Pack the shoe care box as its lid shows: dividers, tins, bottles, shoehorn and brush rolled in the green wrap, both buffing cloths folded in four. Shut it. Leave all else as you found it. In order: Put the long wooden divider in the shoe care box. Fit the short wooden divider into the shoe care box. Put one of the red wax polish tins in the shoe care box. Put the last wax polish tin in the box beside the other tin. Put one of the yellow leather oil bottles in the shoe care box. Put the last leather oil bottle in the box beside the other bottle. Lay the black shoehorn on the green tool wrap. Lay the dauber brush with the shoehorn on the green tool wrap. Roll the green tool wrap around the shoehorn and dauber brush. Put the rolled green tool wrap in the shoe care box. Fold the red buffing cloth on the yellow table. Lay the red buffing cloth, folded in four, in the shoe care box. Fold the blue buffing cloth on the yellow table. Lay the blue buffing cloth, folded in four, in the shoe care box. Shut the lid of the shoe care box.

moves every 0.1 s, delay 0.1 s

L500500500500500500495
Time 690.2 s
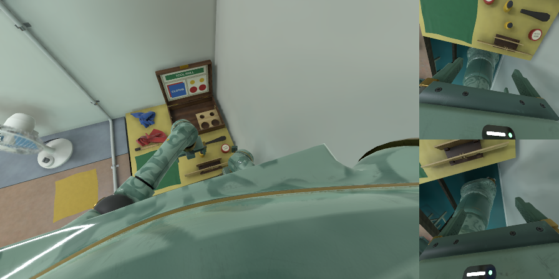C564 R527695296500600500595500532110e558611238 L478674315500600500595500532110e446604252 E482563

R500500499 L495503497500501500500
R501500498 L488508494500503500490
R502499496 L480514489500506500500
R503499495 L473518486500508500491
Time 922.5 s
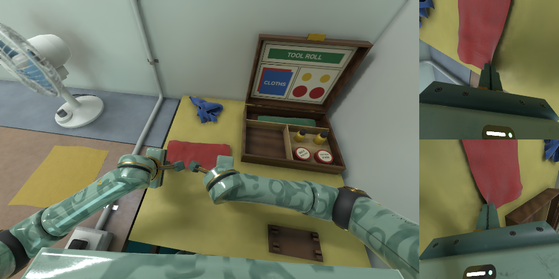C555 R512635311508584554511445583002e579599272 L461634318508584554488555417002e397601248 E503554

hold
hold
R500499499501500500510 L500499499500500500510
R500499497500500500506 L500499497500500500507
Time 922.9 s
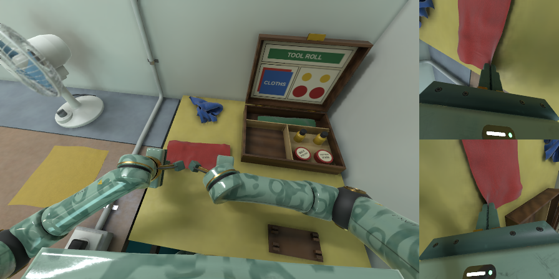C555 R512635311508584554511445583005e579599272 L461634318508584554488555417002e397601248 E503554

R500499495500500500500 L499499495500500500506
R499498495500500500504 L499499495
R499499494500500500514 L499498495500500500506
R499499494 L499498494
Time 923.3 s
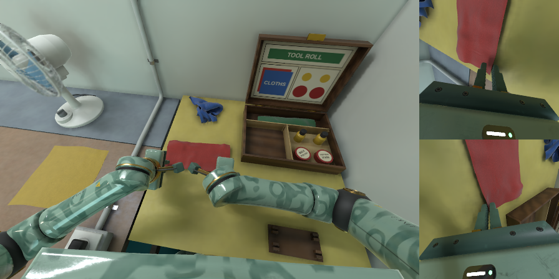C555 R511635310508584554511445583019e578599271 L461634317508584554488555417020e397601247 E503554

R499499495 L499499494
R500499497
R500499498 L500499499
hold
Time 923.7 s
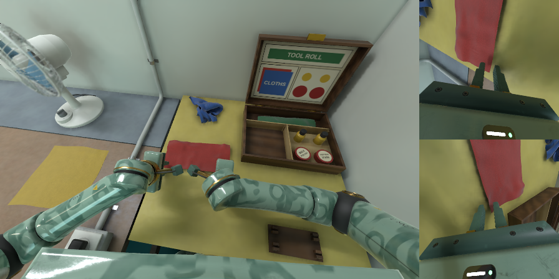C555 R511635308508584554511445583020e578600270 L460634315508584554488555417020e396600246 E503554

hold
R500494497 L500494496
R499488495 L499488493
R498483493500501501500 L498483492
R497483494499502501503e490506495 L497482495499499499503
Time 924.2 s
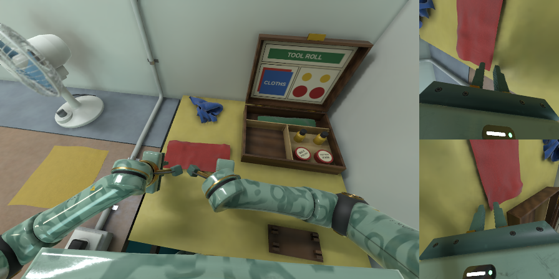C555 R511632307507584554511445583020e577601269 L460631313508584554488555417020e396600246 E503554

R496488500497507503500 L496486503497497498500
R495493507496512505500 L495490512496495498500
R493497510495514506500 L495493518495494497500e510503513
R493498511494514507504 L495494520494494497504
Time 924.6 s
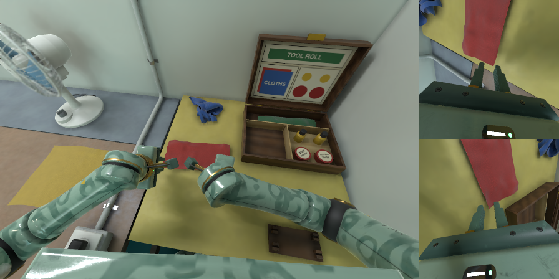C555 R509627307508586550522449583023e572604267 L458625314508585552493552415023e396600248 E503554

R493497511494514507500 L495494520495494497500
R492497511495514507500 L495493520495494497500
R492498511495514507500 L495493519495494497500
R492497511495514507504 L495494519495494496503
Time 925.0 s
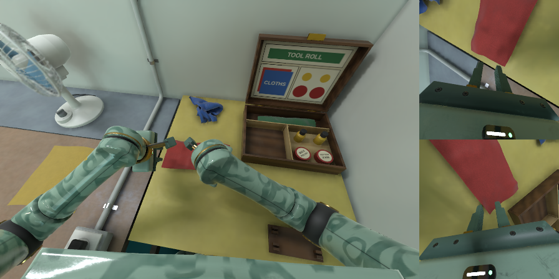C555 R506626312509591540543460581027e562606265 L456622323507589545503545411027e400600255 E503554

R492497511495513507500e483497503 L495494520495494496500
R492497511495513507500e484496505 L495494520495494497500
R493497511494514507500e484495505 L495493520495494497500
R493497511494514507503 L495494520495494497504
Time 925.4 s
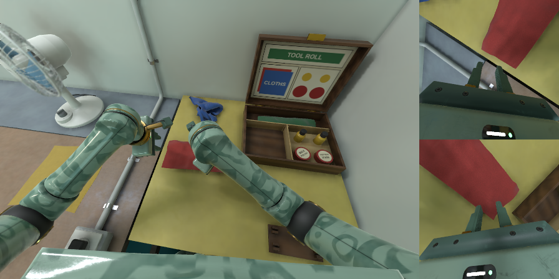C555 R503625316507595531563472573031e554605266 L454620331509592539513538408030e402598262 E503554

R492497510495514507500 L496494519496494497500
R492498509495514506500 L497495519496494497500
R492500507496515505500 L501496519497493497500
R492501505497516503500 L504498519497492498500
